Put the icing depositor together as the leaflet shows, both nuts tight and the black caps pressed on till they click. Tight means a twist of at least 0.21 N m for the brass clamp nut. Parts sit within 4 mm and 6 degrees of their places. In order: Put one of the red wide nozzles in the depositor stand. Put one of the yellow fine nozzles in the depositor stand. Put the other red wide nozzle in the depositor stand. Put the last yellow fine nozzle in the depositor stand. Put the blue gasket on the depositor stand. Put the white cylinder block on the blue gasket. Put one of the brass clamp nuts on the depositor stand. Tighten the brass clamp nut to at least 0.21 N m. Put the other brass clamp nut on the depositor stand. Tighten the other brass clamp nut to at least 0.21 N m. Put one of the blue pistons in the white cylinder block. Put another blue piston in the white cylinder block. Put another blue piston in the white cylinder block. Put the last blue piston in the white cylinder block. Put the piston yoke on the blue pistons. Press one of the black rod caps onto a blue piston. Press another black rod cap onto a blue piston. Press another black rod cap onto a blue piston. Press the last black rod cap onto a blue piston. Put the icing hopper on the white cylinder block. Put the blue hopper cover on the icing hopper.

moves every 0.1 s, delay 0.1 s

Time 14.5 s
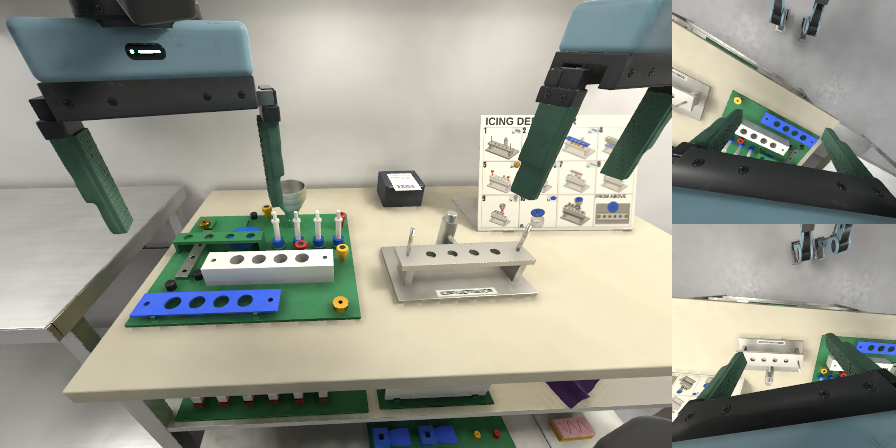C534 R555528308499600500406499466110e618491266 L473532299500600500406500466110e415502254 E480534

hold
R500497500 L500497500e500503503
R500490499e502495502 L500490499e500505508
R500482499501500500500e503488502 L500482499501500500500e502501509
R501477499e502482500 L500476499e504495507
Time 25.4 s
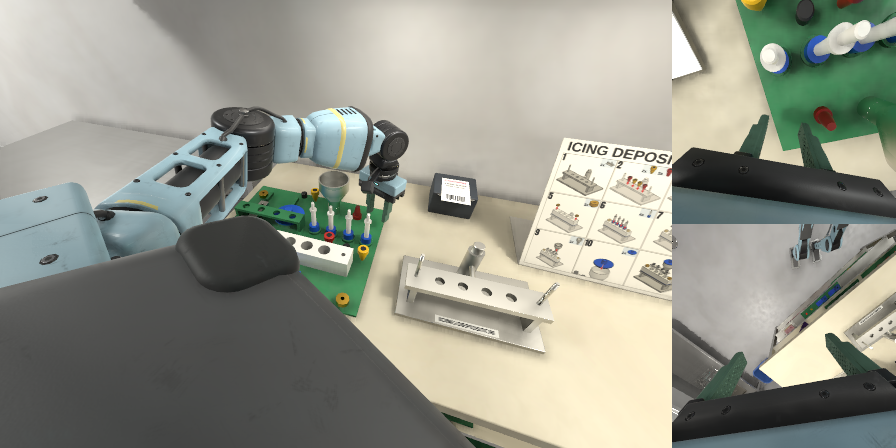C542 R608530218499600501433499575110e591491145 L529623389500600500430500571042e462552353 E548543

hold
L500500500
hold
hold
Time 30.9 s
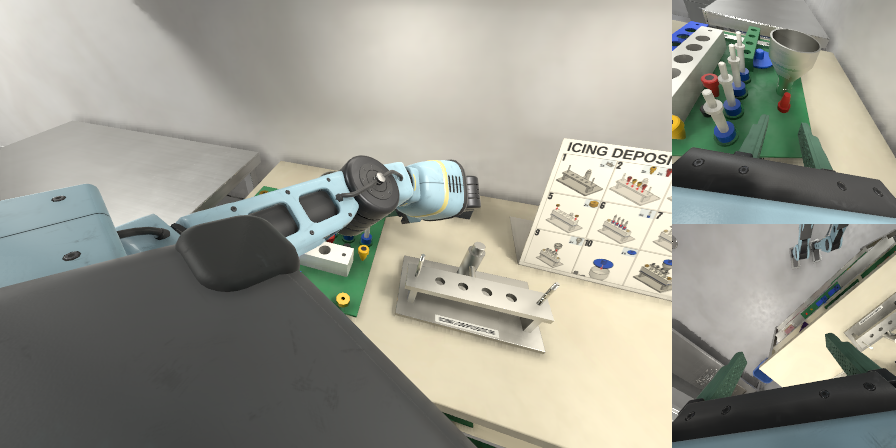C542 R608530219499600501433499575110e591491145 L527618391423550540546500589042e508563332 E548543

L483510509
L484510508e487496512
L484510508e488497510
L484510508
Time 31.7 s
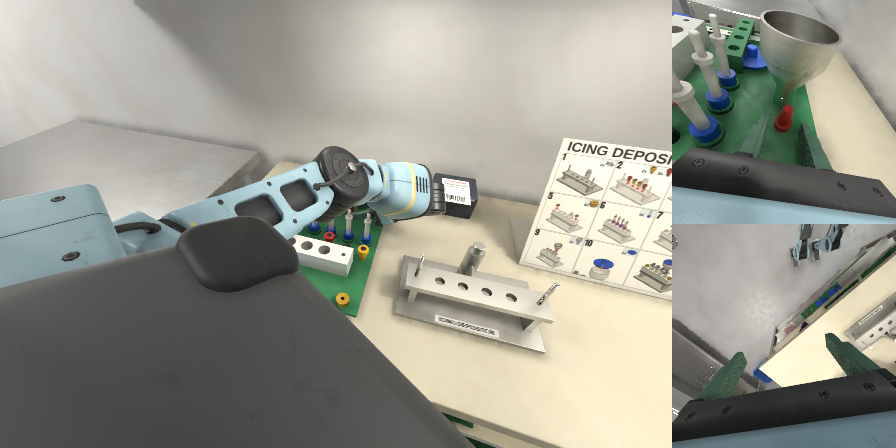C542 R608530218499600501433499575110e591491145 L513626399423550540547500589042e498563340 E548543

L492505504
hold
hold
L501500500500500500472
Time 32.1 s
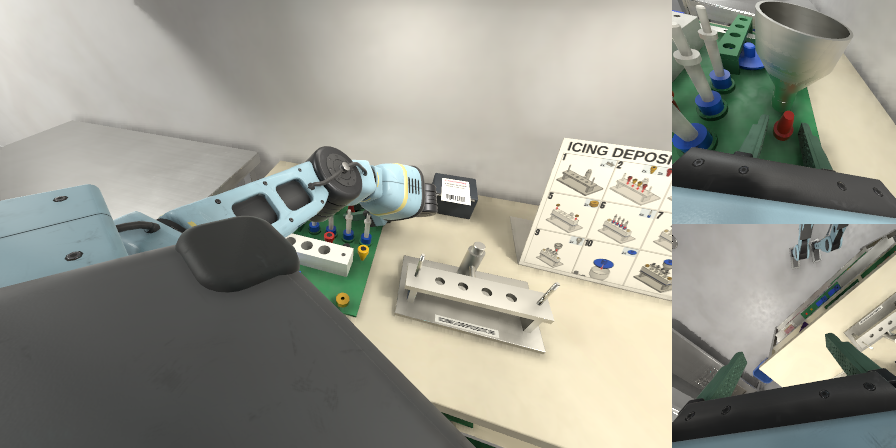C542 R608530218499600501433499575110e591491145 L510628400423550540547500589042e495564341 E548543

hold
L500500500
hold
hold
hold
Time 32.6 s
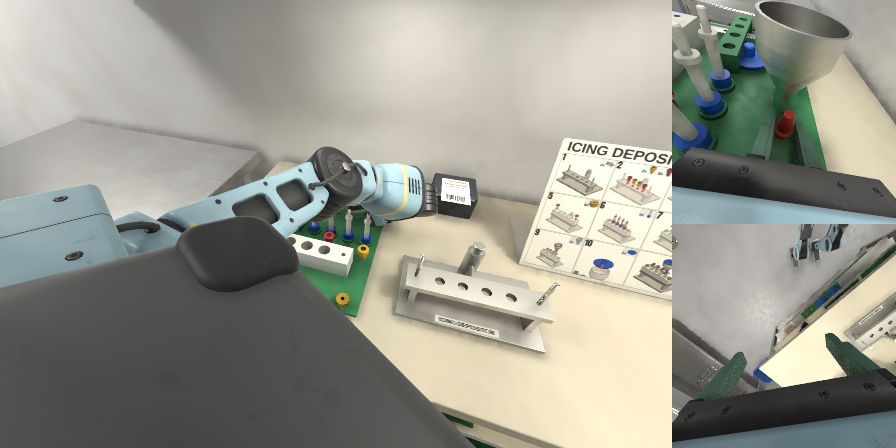C542 R608530218499600501433499575110e591491145 L510628400423550540547500589025e495564341 E548543

L505496498
L510492497
L508490497503498498500
L503489498506496496500
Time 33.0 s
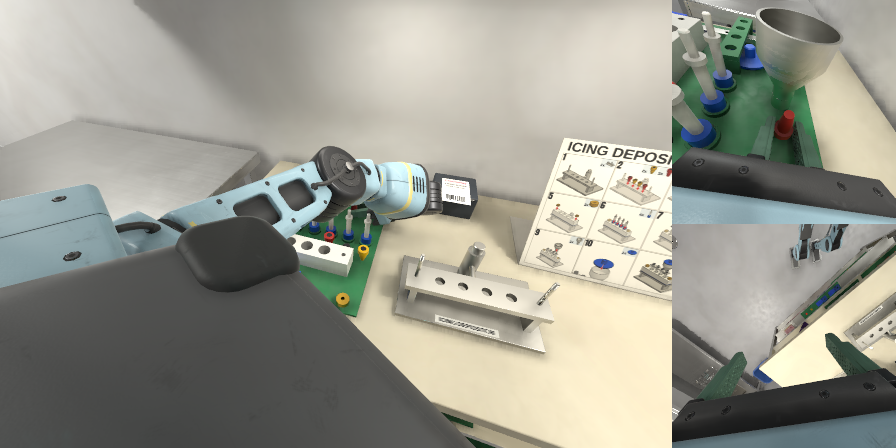C542 R608530218499600501433499575110e591491145 L513626399423550540546499589025e496563340 E548543

L501493500509493494500
L501498500512491492500
L501501499513491492500
L501499500513491492500
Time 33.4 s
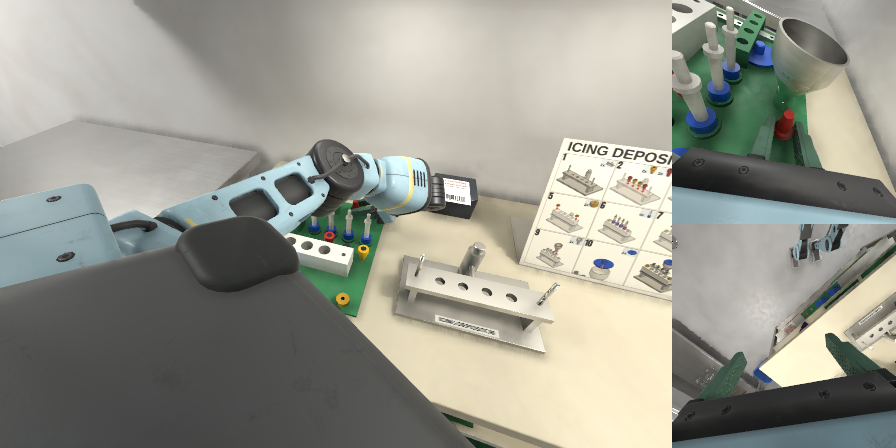C542 R608530218499600501433499575110e591491145 L513624399424552540535481592025e496561341 E548543

L502499499513490491500
L502500499513490491500
L501500499513491491500e500496502
L501500499513491491500
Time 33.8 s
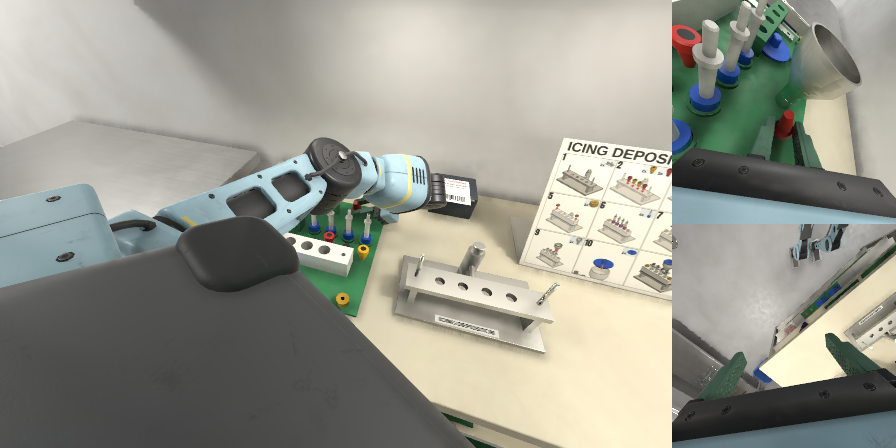C542 R608530218499600501433499575110e591491145 L514624399425554539517459589025e495560342 E548543

L502500500512490491500
L501501500512490492500
L502500499513490492500
L501500499513490491500
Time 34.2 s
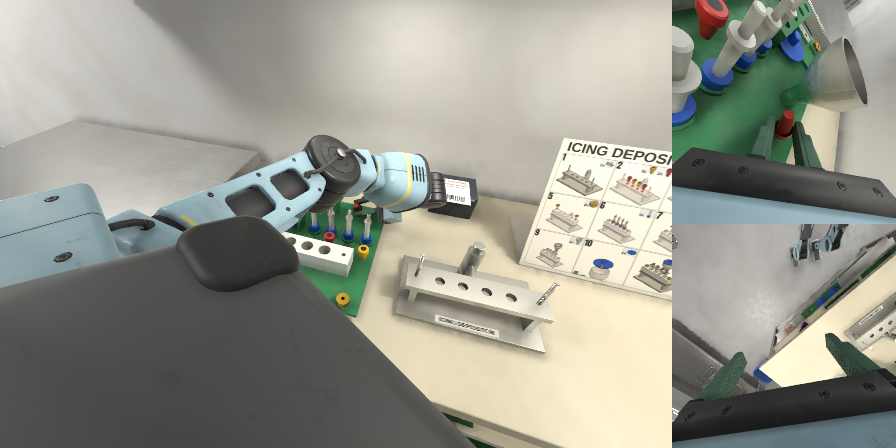C542 R608530219499600501433499575110e591491145 L515624399427556539498441580025e494560342 E548543

L501500499512489491500
L501500500512489491500
L502500499513490491500
L502500499513490492500
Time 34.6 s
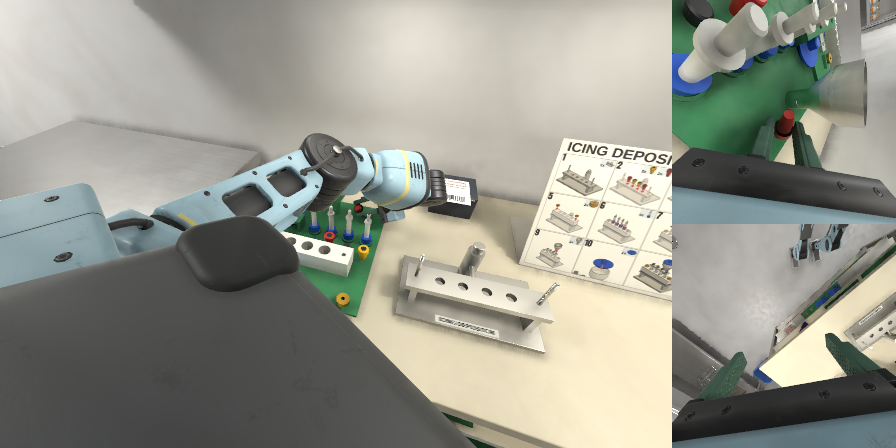C542 R608530219499600501433499575110e591491145 L515624398429559538476428565025e493559343 E548543

L502500500512489492500
L501500500512489491500
L501500499512489491500e498495502
L501500499512489492500
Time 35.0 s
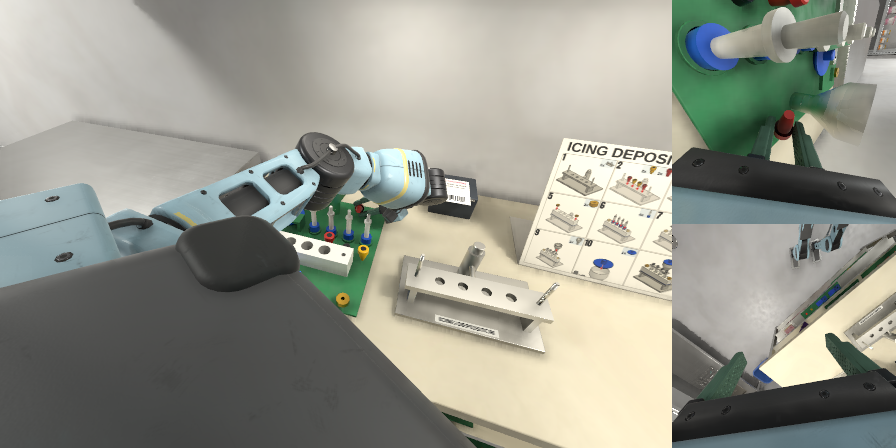C542 R608530219499600501433499575110e591491145 L516624398430561538457422545025e492559344 E548543

L502500499512489492500
L501500500512489491500
L501500500512489491500
L502499499512488492500
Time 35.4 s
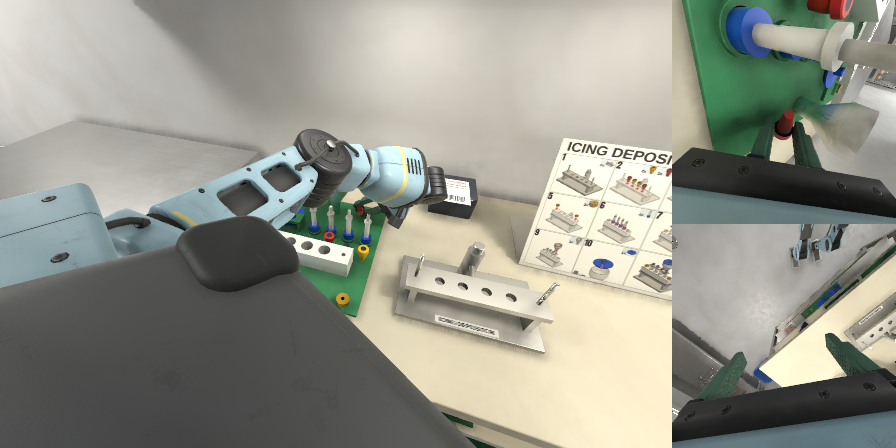C542 R608530219499600501433499575110e591491145 L516624398432563538441422521025e491558344 E548543

L502500499511488492500
L502500499511489492500
L501500500512489492500
L501500500512488492500
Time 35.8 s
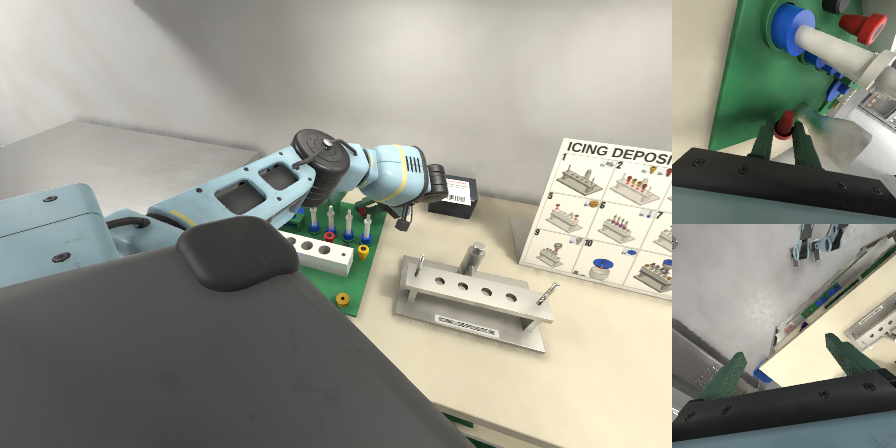C542 R608530219499600501433499575110e591491145 L517624397433565537429429496025e490558345 E548543

L501500499511488491500
L501500499511488491500
L501500500511488492500
L502500499511488492500e500497501
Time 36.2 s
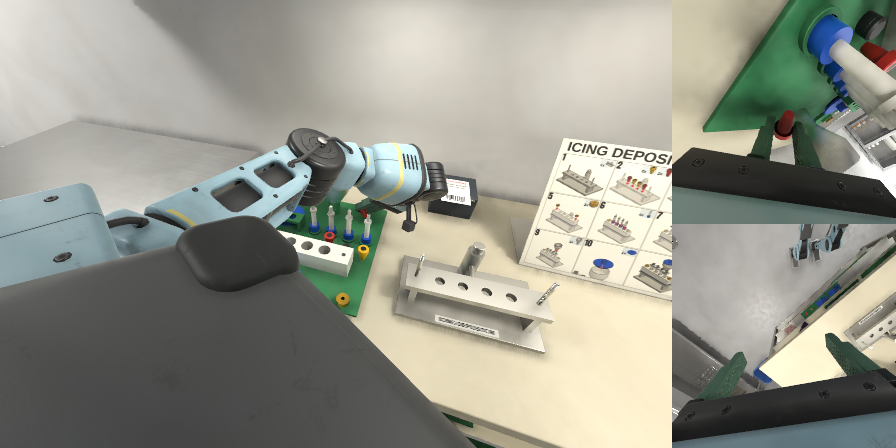C542 R608530219499600501433499575110e591491145 L518624397435567536424442470025e489558345 E548543

L502500499511488492500
L502500499511488492500
L501500500511488492500
L501500500511488492500
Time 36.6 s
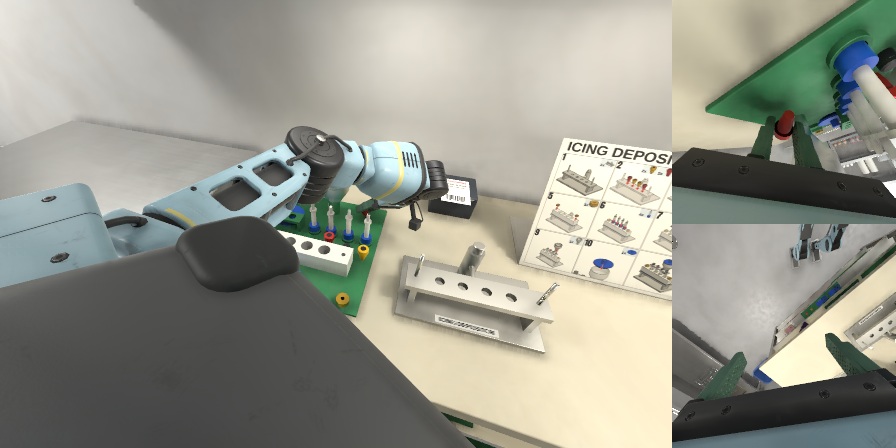C542 R608530219499600501433499575110e591491145 L518624397437569536425459448025e488557346 E548543

L501500499511487492500
L501500499511487492500
L502499499510487492500
L502500499510487492500
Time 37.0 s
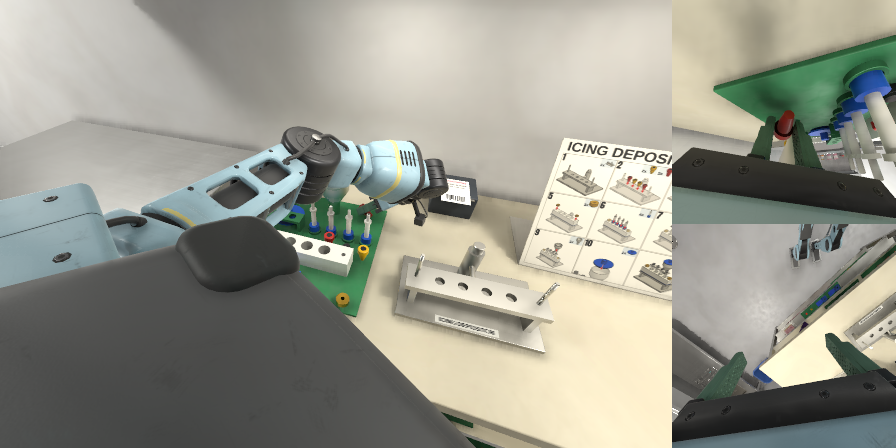C542 R608530219499600501433499575110e591491145 L519624397439571535434478428025e487558346 E548543

L501500500510488493500
L501500500509490493500
L501500499507492495500
L501500499504494497500
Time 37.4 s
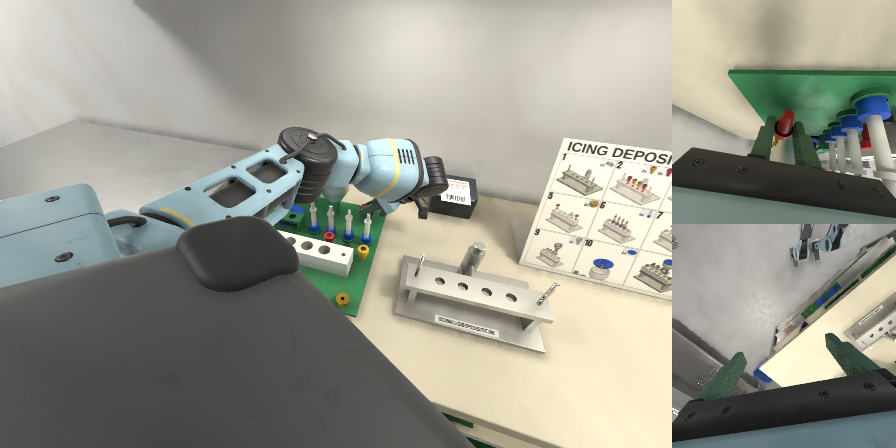C542 R608530219499600501433499575110e591491145 L520623396440572535446496416025e486558347 E548543

L501500500502497498500
hold
hold
L499505500
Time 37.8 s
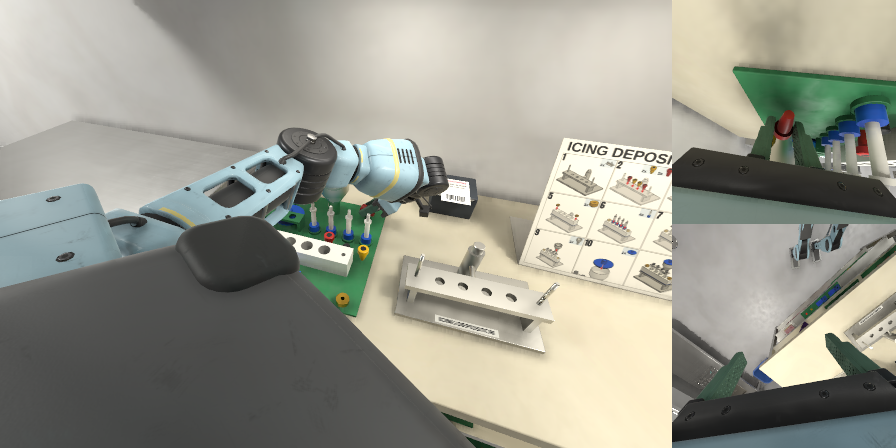C542 R608530219499600501433499575110e591491145 L520624396441573535450500414025e486558347 E548543

L499510500
L500512500e505504497
L501510500500500500514
L501506500500500500511
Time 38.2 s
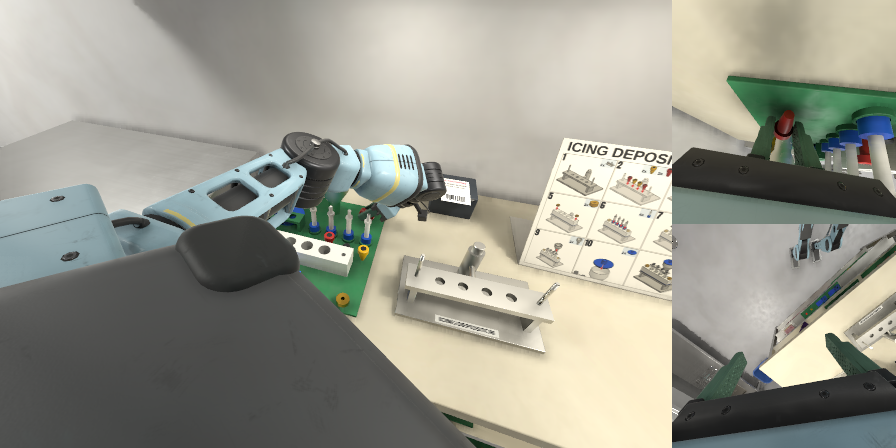C542 R608530219499600501433499575110e591491145 L520628396441573535450500414025e487560346 E548543

hold
hold
hold
hold
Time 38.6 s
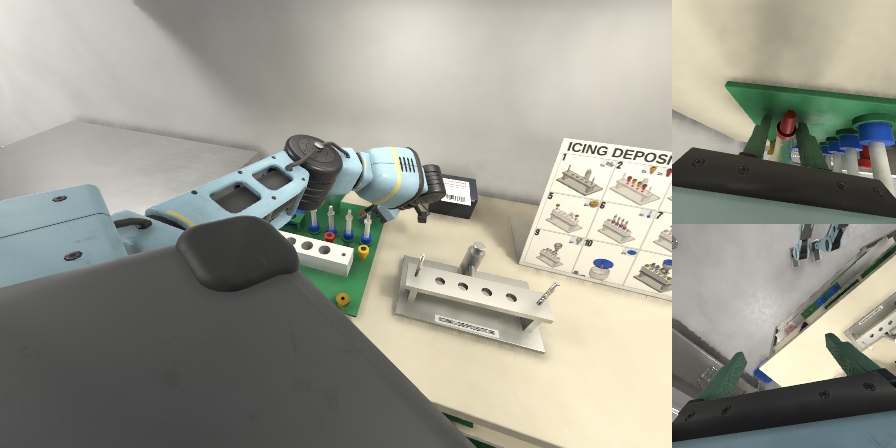C542 R608530219499600501433499575110e591491145 L520629396440573535450500414036e488561345 E548543

hold
L500490500499501500500
L500482500498502500500
L499486500495506501500
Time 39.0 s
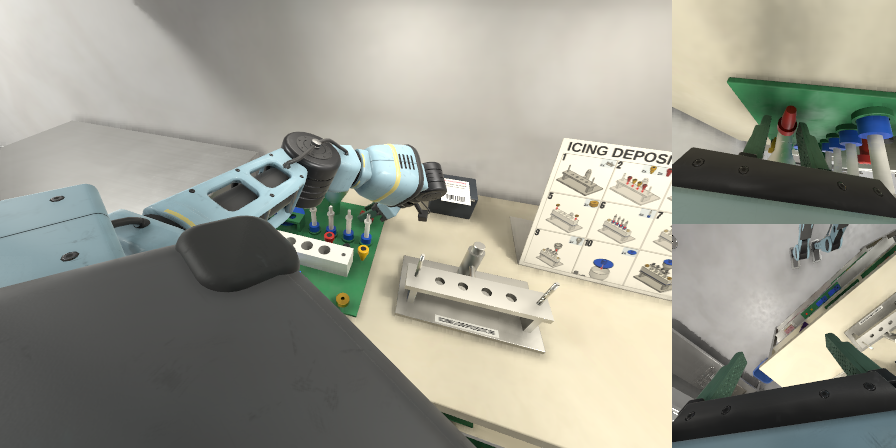C542 R608530219499600501433499575110e591491145 L520625396441573534448499414036e486558347 E548543

L499496500491510503500
L500500500488512503500
L500499501488514503500
L500499500488514503500
